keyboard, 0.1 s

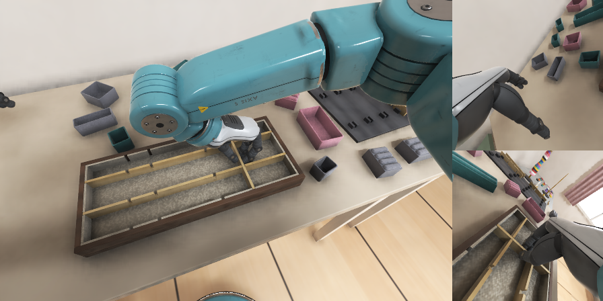R 26 360 247, 8 100 -1, 93 -7 35, 0, tips 15 39 124, 20 54 126, 4 54 125. L -427 269 254, 0 100 0, 0 0 -100, 96, tips 15 12 123, 21 -106 124, 4 -106 125. Base. Head 0 54. Camera 395, 0 81 59, 100 0 0

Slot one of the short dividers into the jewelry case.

R> r1 thumb 0 -3 1 index 0 2 1 middle 0 2 1
